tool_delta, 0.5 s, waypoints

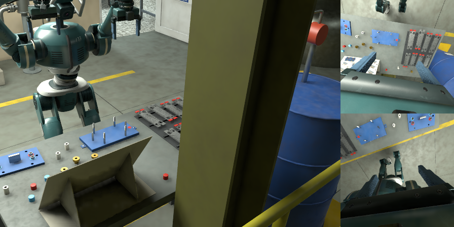R -529 544 1596, 0 100 0, -83 0 -56, 110. L -171 540 1636, 0 100 0, 83 0 56, 110. Base. Camera 1041, 3 50 87, 100 -6 0

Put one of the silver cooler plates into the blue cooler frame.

R501499500 L500501500 B643479533
